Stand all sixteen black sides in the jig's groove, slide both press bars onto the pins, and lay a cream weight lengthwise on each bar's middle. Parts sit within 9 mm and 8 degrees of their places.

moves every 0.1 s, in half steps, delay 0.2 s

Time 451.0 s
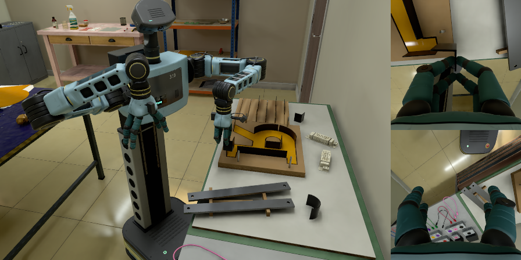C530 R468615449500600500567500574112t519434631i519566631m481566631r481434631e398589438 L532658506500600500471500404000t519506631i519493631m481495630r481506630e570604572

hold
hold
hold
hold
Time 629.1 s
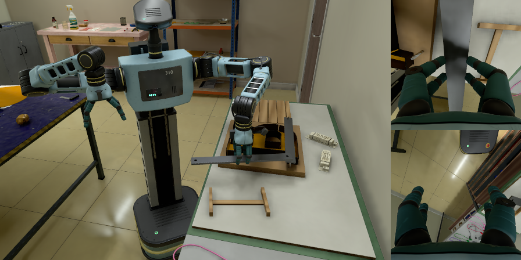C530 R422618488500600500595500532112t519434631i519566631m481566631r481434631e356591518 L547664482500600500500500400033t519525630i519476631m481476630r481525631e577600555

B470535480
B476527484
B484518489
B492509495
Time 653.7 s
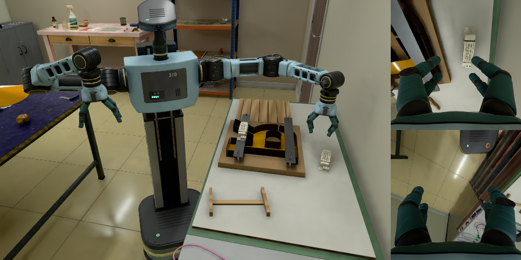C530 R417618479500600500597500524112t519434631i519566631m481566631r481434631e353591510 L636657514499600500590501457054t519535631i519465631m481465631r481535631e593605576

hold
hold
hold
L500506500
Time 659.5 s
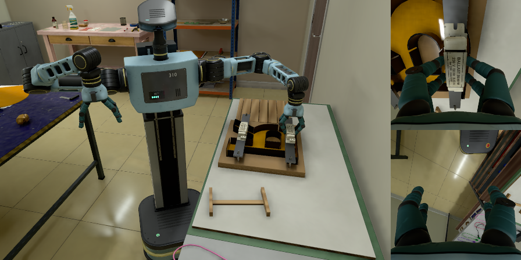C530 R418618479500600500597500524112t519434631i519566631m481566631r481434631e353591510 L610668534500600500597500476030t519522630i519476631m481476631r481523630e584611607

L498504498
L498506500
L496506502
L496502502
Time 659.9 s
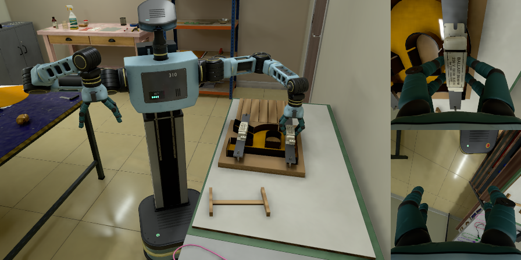C530 R418618479500600500597500524112t519434631i519566631m481566631r481434631e353591510 L610670534499600500597501475030t519522630i519476631m481476631r481523630e585610606

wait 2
L498500502t500476489i500540478m500539479r500463479
Lt500489497i500518494m500518494r500483494
Lt500501500i500499500m500499500r500501500
Lt500503500i500497500m500497500r500503500
Lt500504500i500495500m500496500r500504500
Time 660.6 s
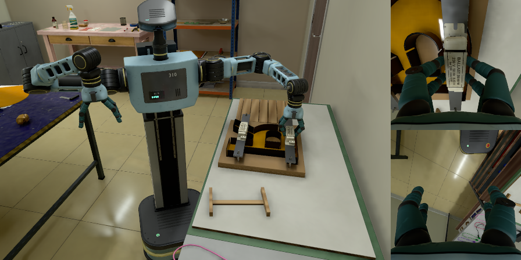C530 R417618479500600500597500524112t519434631i519566631m481566631r481434631e353591510 L610670534500600500597500475031t519523630i519476631m481476631r481523631e585610606

Lt500507500i500493500m500493500r500507500
Lt500507500r500507500
Lt500505501i500497500m500496500r500505500
Lt500504501i500497500m500497500r500504500
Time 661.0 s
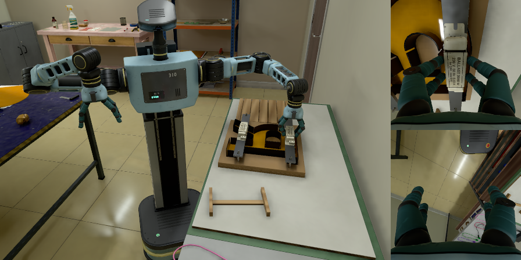C530 R417618479500600500597500524112t519434631i519566631m481566631r481434631e353591510 L610670534500600500597500475043t519529630i519470631m481470631r481529631e585610606

L498492502
L498482502
L498466500
L498452500
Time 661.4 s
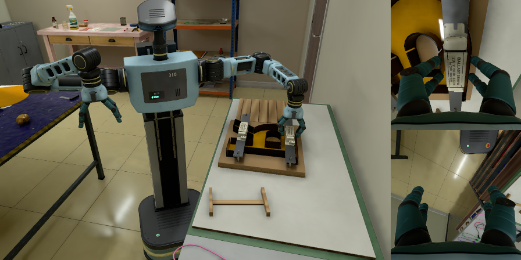C530 R417618479500600500597500524112t519434631i519566631m481566631r481434631e353591510 L610669534500600500597500475051t519534631i519467631m481467631r481533631e585610606

L498432502e502502494
L500412502m500499500r500501500e502504496
L498398504e504502492
L492394506t500503500i500496500m500496500r500504500e507500486
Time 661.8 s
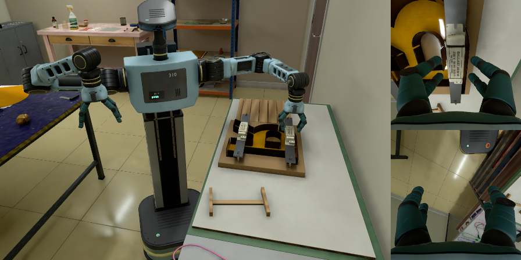C530 R417618479500600500597500524112t519434631i519566631m481566631r481434631e353591510 L610660534500600500597500475051t519534631i519466631m481467631r481533631e585611606

L469406517t500505500i500495500m500495500r500505500e500494502
L441424529t500503500i500497500m500497500r500503500e489488524
L410448546t500508500i500492500m500492500r500508500e474480549
Re500500500 L391468555t500503500i500496500m500496500r500504500e461470564
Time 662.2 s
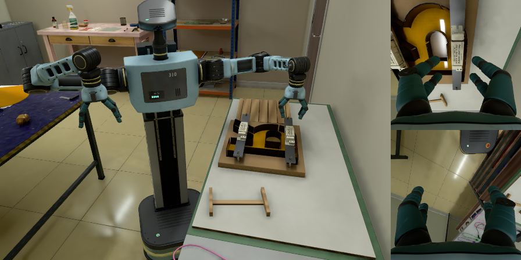C530 R417618479500600500597500524112t519434631i519566631m481566631r481434631e353591510 L606644536500600499597500475059t519538631i519463631m481463631r481537631e584610606

L391484555t500508500i500491500m500491500r500509500e453462568
L402494550t500503500i500496500m500496500r500504500e453456558
L424498537t500506500i500494500m500494500r500506500e460460546
L447500526e471470531
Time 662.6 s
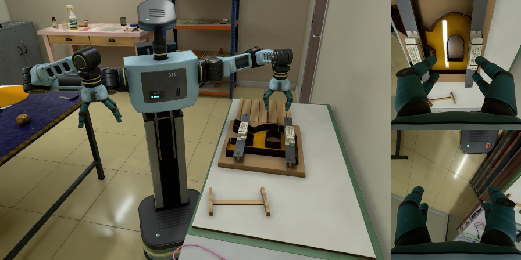C530 R417618479500600500597500524112t519434631i519566631m481566631r481434631e353591510 L590640544501600499597499475073t519544631i519456631m481456631r481544631e578605617

L467500517
hold
hold
hold
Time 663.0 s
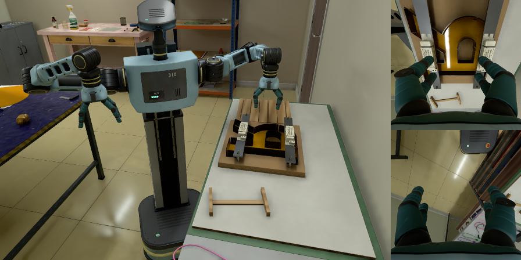C530 R417618479500600500597500524112t519434631i519566631m481566631r481434631e353591510 L583640547500600500597500475079t519548631i519453631m481453631r481547631e574601621

hold
hold
hold
L500500502
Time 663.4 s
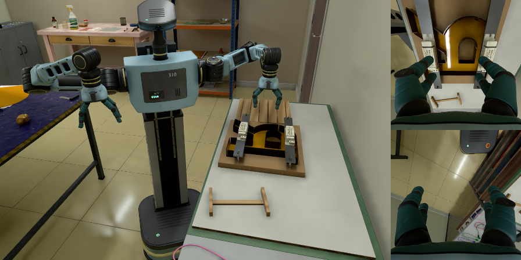C530 R417618479500600500597500524112t519434631i519566631m481566631r481434631e353591510 L583640547500600500597500475079t519548631i519452631m481453631r481548631e574601621

hold
hold
hold
hold
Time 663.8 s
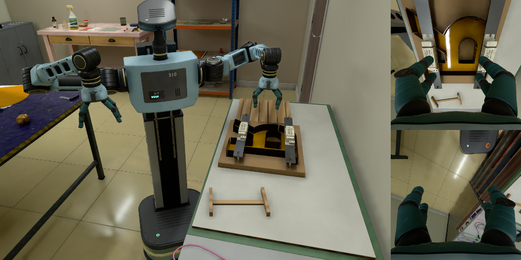C530 R417618479500600500597500524112t519434631i519566631m481566631r481434631e353591510 L583640547500600500597500475079t519548631i519452631m481453631r481548631e574601621

done
